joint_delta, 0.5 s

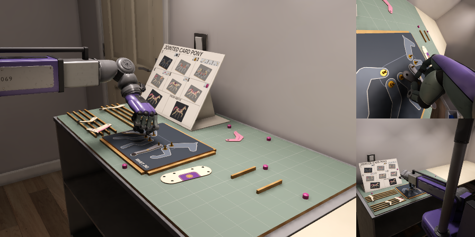R joints -15 85 95 -41 -89 75, 630 29 46, -19 -14 -97, 46 -89 4, 0, tips 18 33 105, 19 60 105, 7 33 73, -8 28 67, -17 31 59. Torso joints 697. Base. Camera 326 -932 452, 38 86 -33, 91 -41 0

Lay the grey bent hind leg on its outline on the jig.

R501486500505514511501t499503498i501494497m500500500r500500498l501500501 B500500500
